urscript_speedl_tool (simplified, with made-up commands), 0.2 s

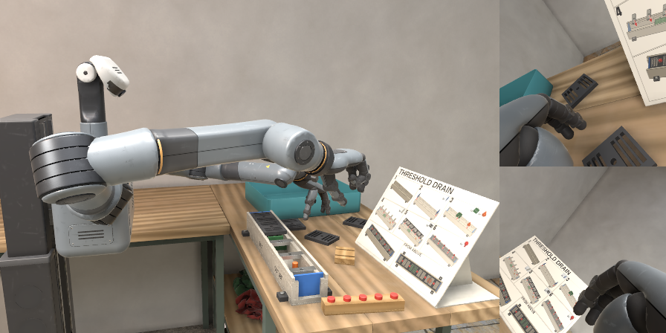R 208 236 833, 39 87 31, 68 -50 54, 31, tips 17 23 124, 26 71 124, 6 70 124, -13 40 66. L 230 463 1368, 2 100 -2, -73 0 -68, 91, tips 17 7 124, 28 -100 125, 6 -101 124, -13 -41 66. Base. Camera 565, 0 21 98, 100 0 0

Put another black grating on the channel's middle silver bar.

right: speedl(in_tool([0.000, 0.000, 0.000, 0.00, 0.00, 0.00]), a=5)
right: rq_move(172)
right: set_thumb([0.000, 0.000, 0.000])
right: set_index([0.000, 0.000, 0.000])
right: set_middle([0.000, 0.000, 0.000])
right: set_ring([0.000, 0.000, 0.000])
left: speedl(in_tool([0.036, -0.090, 0.145, 0.03, -0.09, -0.32]), a=5)
left: rq_move(13)
left: set_thumb([0.000, 0.000, 0.000])
left: set_index([0.000, 0.000, 0.000])
left: set_middle([0.000, 0.000, 0.000])
left: set_ring([0.000, 0.000, 0.000])
set_base([0.000, 0.000, 0.00])
